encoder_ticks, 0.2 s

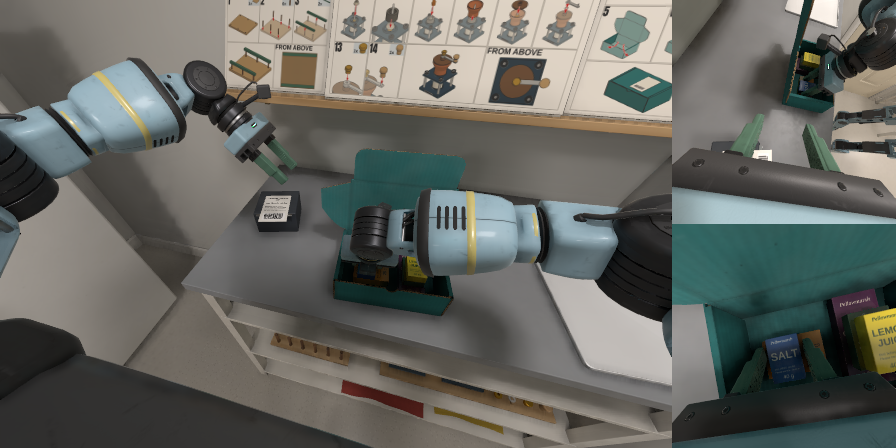R joints 114 6 -109 91 66 -69 88, 534 31 47, 42 2 -91, 7 -100 1, 51. L joints 120 47 -94 70 133 -76 -66, 598 239 234, 3 -67 -74, -100 -6 2, 55. Torso joints 446. Base. Head 14 44. Camera 171 20 514, 70 17 -69, 24 -97 0
3345,2119,806,3078,2798,1264,3054,51,3416,2577,976,2845,3562,1184,1295,55,446,0,0,2048,2206,2544

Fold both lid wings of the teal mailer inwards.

3358,2124,819,3086,2811,1251,3047,56,3416,2578,976,2846,3562,1184,1295,55,446,0,0,2048,2204,2544
